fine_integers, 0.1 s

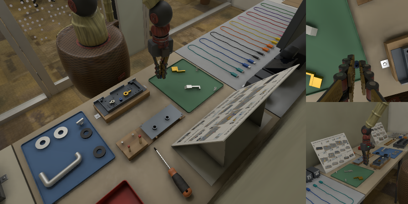R 466 11 903, 1 1 -100, -48 -88 -1, 8. Base. Camera 826 -517 1479, -39 50 -77, 80 60 -1
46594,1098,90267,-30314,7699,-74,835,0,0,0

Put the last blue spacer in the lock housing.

43196,-4572,90839,-30201,8519,56,49,-12,-1,-2
